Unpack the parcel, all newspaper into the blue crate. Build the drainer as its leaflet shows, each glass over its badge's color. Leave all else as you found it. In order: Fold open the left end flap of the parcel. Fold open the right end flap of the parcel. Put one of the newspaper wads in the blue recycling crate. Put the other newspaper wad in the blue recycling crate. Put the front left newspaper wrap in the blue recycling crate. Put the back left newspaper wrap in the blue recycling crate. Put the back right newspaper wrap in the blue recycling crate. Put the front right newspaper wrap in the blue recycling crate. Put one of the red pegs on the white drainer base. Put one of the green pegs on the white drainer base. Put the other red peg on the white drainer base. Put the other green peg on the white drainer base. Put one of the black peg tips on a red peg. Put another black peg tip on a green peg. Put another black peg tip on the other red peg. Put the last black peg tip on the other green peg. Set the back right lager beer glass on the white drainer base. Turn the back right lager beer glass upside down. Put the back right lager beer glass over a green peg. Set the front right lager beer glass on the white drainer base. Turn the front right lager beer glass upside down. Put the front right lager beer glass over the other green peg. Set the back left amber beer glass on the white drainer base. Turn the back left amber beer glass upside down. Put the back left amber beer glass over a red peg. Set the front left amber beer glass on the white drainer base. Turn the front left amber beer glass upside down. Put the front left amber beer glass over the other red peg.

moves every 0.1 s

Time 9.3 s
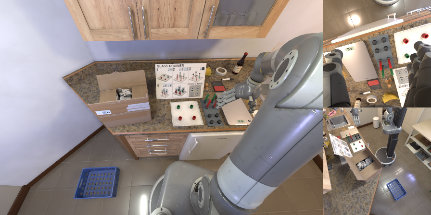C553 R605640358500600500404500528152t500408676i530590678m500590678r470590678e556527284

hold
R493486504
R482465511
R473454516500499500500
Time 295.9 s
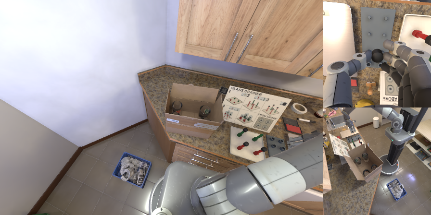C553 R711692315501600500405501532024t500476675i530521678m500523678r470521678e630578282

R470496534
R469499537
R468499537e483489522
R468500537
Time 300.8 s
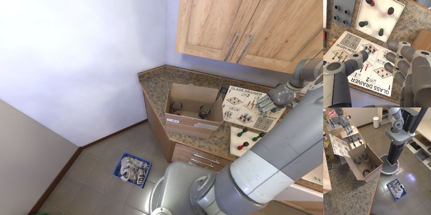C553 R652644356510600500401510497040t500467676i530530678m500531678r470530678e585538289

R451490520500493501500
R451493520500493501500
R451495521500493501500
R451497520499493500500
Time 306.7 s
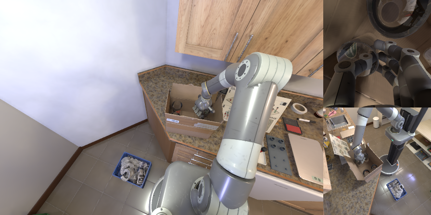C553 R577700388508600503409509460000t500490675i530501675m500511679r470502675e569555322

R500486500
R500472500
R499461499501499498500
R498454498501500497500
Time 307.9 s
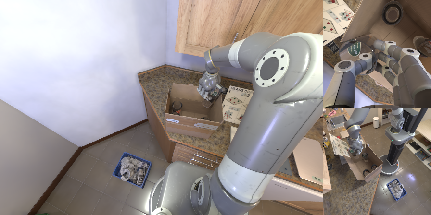C553 R574642386520597509411522460000t500490675i530501674m500511679r470502675e555530292

R498448496502501495500
R501454494502503495500t500516493
R508465489500516496500
R515476484500531498500
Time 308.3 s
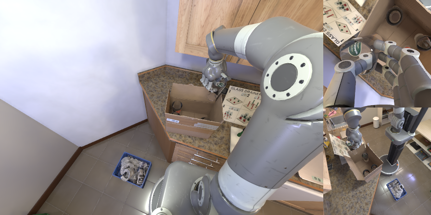C553 R575622383527596509409529471000t500489676i530501674m500511679r470502675e552526283

R521487480500542499500
R526494476499548499500
R529498473499550499500
R530500472499551500500t500516492m500482492
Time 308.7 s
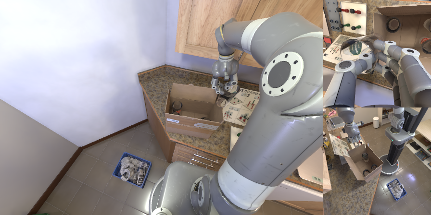C553 R585619372527596489411529535000t500489676i530501674m500511679r470502675e553527285

R530500471499551500500
R530500471499550499500
R531499471499550499500
R531499471499549500500
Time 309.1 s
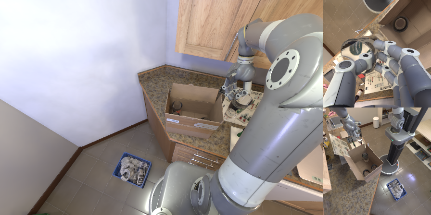C553 R598619359512596474461529588000t500489676i530501674m500511679r470502675e558528287

R530500470499549500500
R530500470499549500500
R530499470499549500500
R530499470500549500500
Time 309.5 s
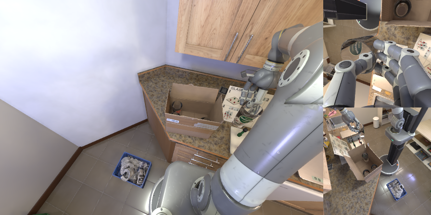C553 R611619346490596473532529590000t500489676i530501674m500511679r470502675e563529286

R528502471500549500500
R526505472499547500500
R521513477499538500500
R516523483500527500500
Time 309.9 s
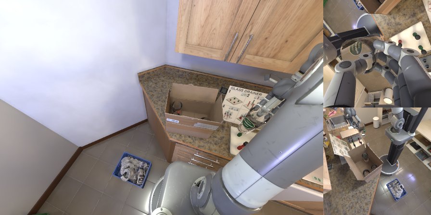C553 R622622335474596485582530548000t500489676i530501674m500511679r470502675e567529284

R509535490500514500500
R504545495500504500500
R501551499m500481492r500499500
R500553500
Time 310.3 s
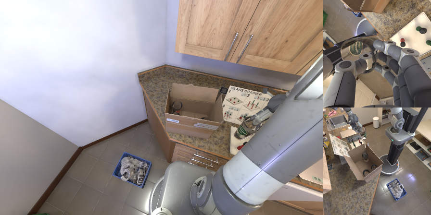C553 R625642332472595489588530537000t500489676i530501674m500511679r470502675e572532288

R500553500
R500553500
R499554500
R499554500
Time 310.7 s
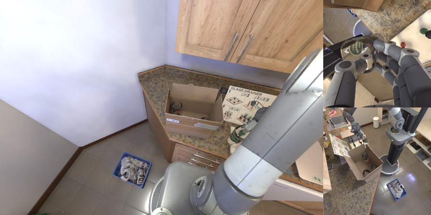C553 R625666332472595488588530537000t500489676i530501674m500511679r470502676e579539298

R499553500
R500552500
R500549501
R500543501
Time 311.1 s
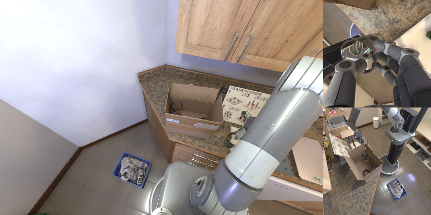C553 R625690332472595488588530537000t500489676i530501674m500511679r470502676e587550307

R499532500
R499520500
R499509500
hold
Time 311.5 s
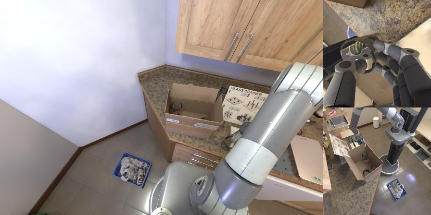C553 R625700332473596489588530537000t500489676i530501674m500511679r470502676e591556311

R499499500500500500500
Rt500515492m500480491
R500500500t500512495m500485494
Rt500504498m500495498r500499500
Rt500499500i500501500m500501500r500501500
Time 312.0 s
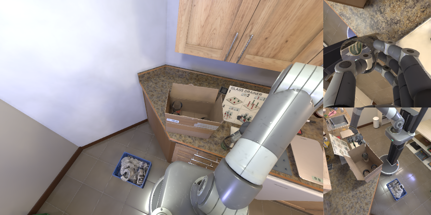C553 R625700332473596489588529537000t500489676i530501674m500511679r470502676e591555311

Rt500498500i500503500m500502500r500503500
Rt500497500i500504500m500503500r500504500
Rt500496499i500505500m500504500r500505500
Rt500488499i500515502m500509498r500515501
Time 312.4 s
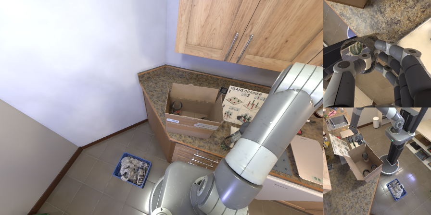C553 R625700332473596489588529537005t500486676i530504674m500514679r470506676e591555311

Rt500484500i500522503m500515499r500521502
Rm500512499
Ri500513502r500512501
Rr500505501
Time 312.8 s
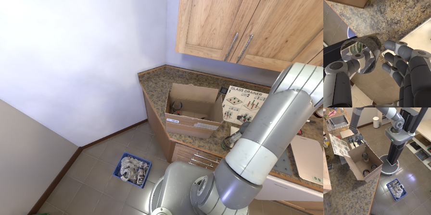C553 R625700332473596489588530537033t500471676i530525677m500527678r470525678e591555311

hold
R499498500501500498500e493497502
R496484498504500490500e469478497
R492470497508500481500i500501500r500501500e450458483
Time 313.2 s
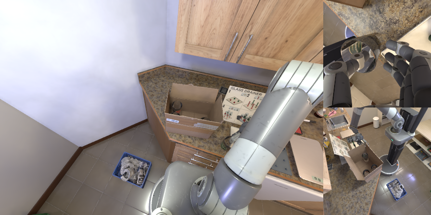C553 R624698331479597491590523538035t500470676i530527678m500528678r470528678e584552311

R487468495511501482500t500491500i500509500m500508500r500509500
R485478492513501491500t500483500i500518500m500517500r500517500
R488490492515500499500t500476499i500522500m500522500r500521500
R489498492516500504500t500472499i500526500m500526500r500525500e515488467
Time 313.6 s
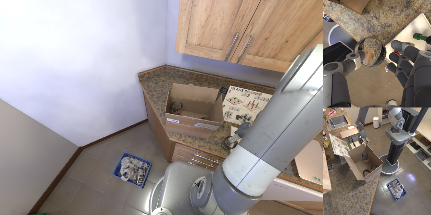C553 R619688330495599511592500539062t500457676i530542678m500542678r470542678e576536295

R490505492516500507500t500475500i500523500m500524500r500524500e523498476
R493512495516500507500t500483500i500516500m500516500e532506483
R498516497516500507500e538512488
R501517497516500507500e540517491
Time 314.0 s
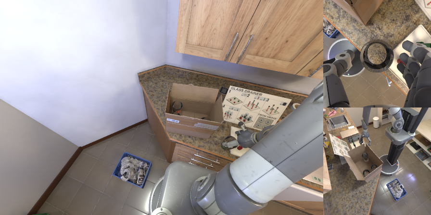C553 R616692327486593534592500539108t500434676i530564678m500565678r470565679e588538288

R501519496518500508500e547525490
R501522497521500509500e555534488
R503523497522500509500e559542483
R503522497523501509500
